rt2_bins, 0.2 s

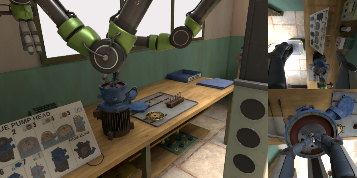R 571 109 306, 2 -13 -99, 11 -99 13, 7, tips 0 -12 144, 12 12 147, -12 12 147. L 473 510 538, 0 0 -100, 100 -7 0, 126, tips 0 75 145, 12 -74 147, -12 -74 147. Base. Camera -261 699 592, 71 -64 -31, -68 -73 -4

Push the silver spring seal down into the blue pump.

0 128 128 128 128 128 128 234 128 128 128 128 128 128 128 128 128 128 128 128 128 128 128 0 128 128 128 128 128 128 128 128 128 128 128 128
